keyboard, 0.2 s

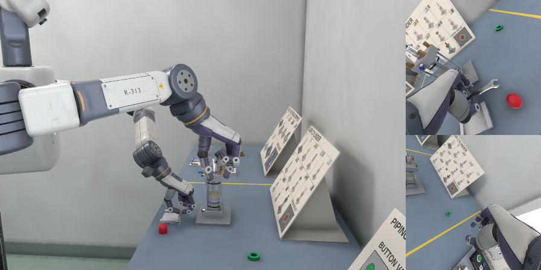R 31 244 764, 0 100 0, 91 0 42, 12, tips 15 28 124, 16 66 126, 7 44 74, -10 40 66, -22 39 60. L -74 490 1108, 0 100 -1, -100 1 6, 0, tips 17 -35 106, 19 -56 108, 7 -44 64, -10 -42 57, -22 -41 52. Base. Camera 517, 0 20 98, 100 1 0

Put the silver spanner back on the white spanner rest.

L> a13 f2 w14
